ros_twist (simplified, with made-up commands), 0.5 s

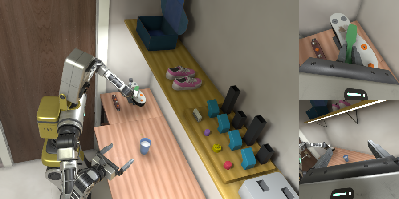R 299 -361 1300, 68 73 -7, 73 -68 2, 110. L 428 485 925, 31 69 -66, 91 -41 0, 18. Base. Camera 226 -1117 2315, 15 73 -66, 99 -8 14

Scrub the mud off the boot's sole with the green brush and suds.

right_twist: {linear: {x: 0.000, y: 0.000, z: 0.000}, angular: {x: 0.00, y: 0.00, z: 0.00}}
right_gripper: {position: 0.110}
left_twist: {linear: {x: -0.017, y: 0.026, z: -0.002}, angular: {x: 0.00, y: 0.00, z: 0.00}}
left_gripper: {position: 0.000}
cmd_vel: {linear: {x: 0.000, y: 0.000}, angular: {z: 0.000}}
